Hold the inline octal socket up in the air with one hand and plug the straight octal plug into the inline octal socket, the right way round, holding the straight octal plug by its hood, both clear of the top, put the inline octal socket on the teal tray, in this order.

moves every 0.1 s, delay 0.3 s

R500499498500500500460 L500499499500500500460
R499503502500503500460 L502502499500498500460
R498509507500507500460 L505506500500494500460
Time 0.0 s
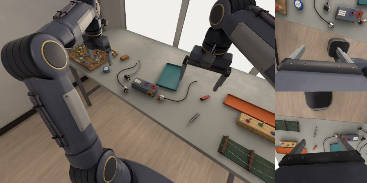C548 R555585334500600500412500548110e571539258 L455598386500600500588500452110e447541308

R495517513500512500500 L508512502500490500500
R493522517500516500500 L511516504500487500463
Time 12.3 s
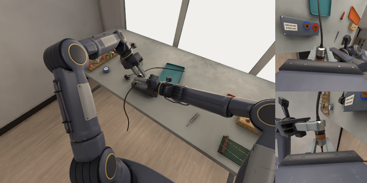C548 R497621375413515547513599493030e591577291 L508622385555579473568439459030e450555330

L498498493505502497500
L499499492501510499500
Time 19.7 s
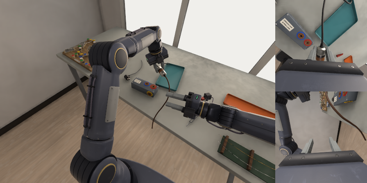C548 R532613339413515547514599493055e610558254 L535626403527596505590473535030e481557332

L518528516500492503500
L516530515
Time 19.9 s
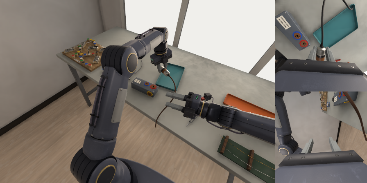C548 R532613339413515547514599493055e609558254 L540629407520598508587478545030e488562335

L514531513501498501500
L511527511
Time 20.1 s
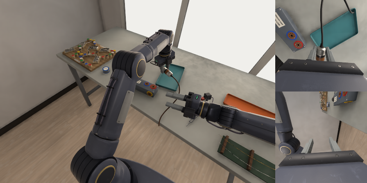C548 R532613339413515547514599493055e609558254 L544634410516598509584481551030e495569337

L508521508
L505512504
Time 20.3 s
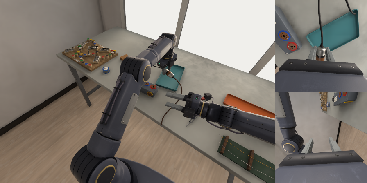C548 R532613339413515547514599493055e609558254 L548640413514599510582483554030e499577340

hold
hold
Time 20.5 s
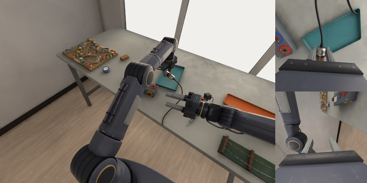C548 R532613339413515547514599493055e609558254 L550646416513599510582483555030e502584342

hold
hold
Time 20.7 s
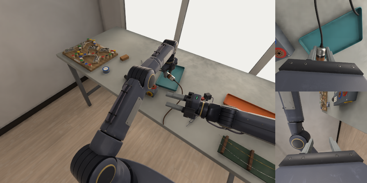C549 R532613339413515547514599493055e609558254 L552650417513599510582483555030e503588343

hold
L498499499
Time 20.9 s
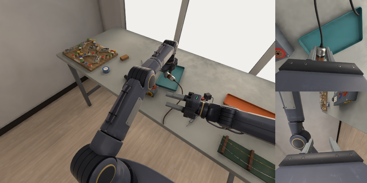C548 R532613339413515547514599493055e609558254 L552650417514598511582483555030e504588343

R499500500
hold
L499499499
hold
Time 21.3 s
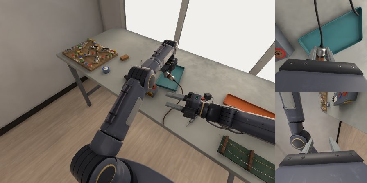C548 R532613339413515547514599493055e609558254 L552650417514598511582483555030e503588343

hold
L499510499
L499521499
L499525499
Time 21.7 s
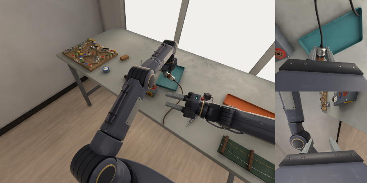C548 R532614339413515547514599493055e609558254 L551650417514598511582483555030e503588343

L499519499
L499514499
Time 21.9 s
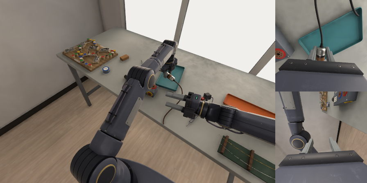C548 R532614339413515547514599493055e609558254 L551651418514598511582483555030e503588344

L499510499500500500513
hold
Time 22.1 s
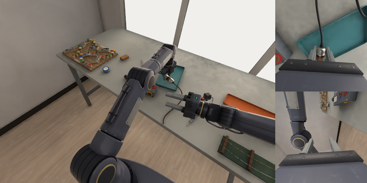C548 R532614339413515547514599493055e609558254 L551656418514599511582483555030e503590344

L500501499
hold
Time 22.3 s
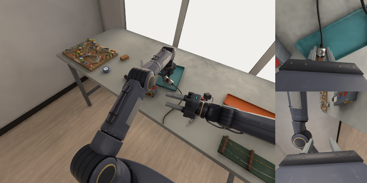C548 R532614339413515547514599493055e609558254 L551660418514599511582483555030e503590344

hold
hold
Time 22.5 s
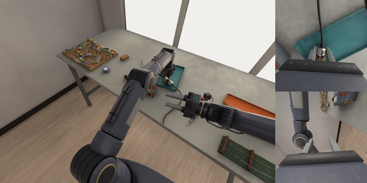C548 R532614339413515547514599493055e609558254 L551661418513599510582483555030e503591345

hold
hold
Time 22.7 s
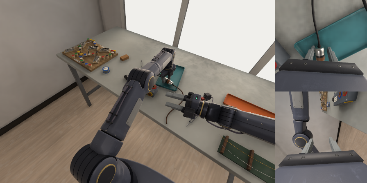C548 R532614339413515547514599493055e609558254 L551661418513599510582483555043e504592345

L498490497
L496479496
L494469494
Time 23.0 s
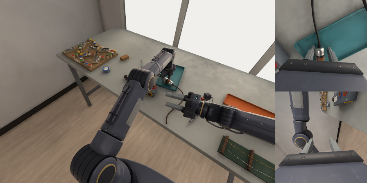C548 R532614339413515547514599493055e609558254 L551661418514599510582483555043e504591345

L493467493
L492464491
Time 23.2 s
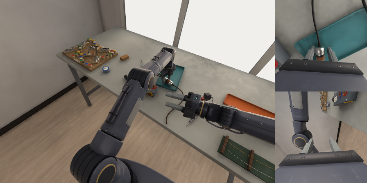C549 R532614339413515547514599493055e609558254 L551659417514599510582483555043e503591344

L491464490
L493468490
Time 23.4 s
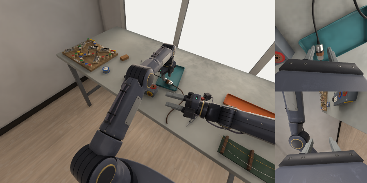C548 R532614339413515547514599493055e609558254 L550653416514598511582483555043e502586343

L495478493
L497488496
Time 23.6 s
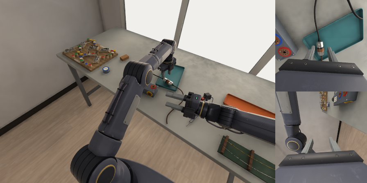C548 R532614339413515547513599493055e609558254 L548646415514599511582483555043e501581342

L498496498
hold
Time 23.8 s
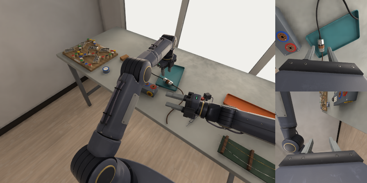C548 R532614339413515547514599493055e609558254 L547640413514598511582483555043e499576340

hold
hold
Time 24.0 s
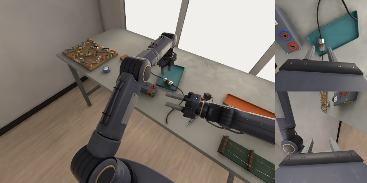C548 R532614339413515547514599493055e609558254 L547638413513599511582483555043e498574339

hold
hold
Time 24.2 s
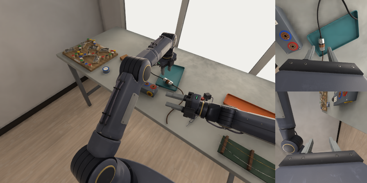C548 R532614339413515547514599493055e609558254 L547638413513599510582483555043e498574339

hold
hold
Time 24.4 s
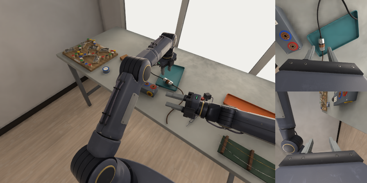C548 R532614339413515547514599493055e609558254 L547638413513599510582483555043e498574339

hold
hold
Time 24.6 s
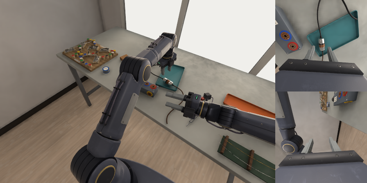C548 R532614339413515547514599493055e609558254 L547638413513599510582483555043e498574339

hold
hold
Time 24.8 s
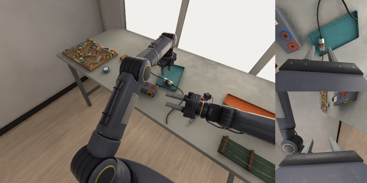C548 R532614339413515547514599493055e609558254 L547638413514599510582483555043e498574339

done
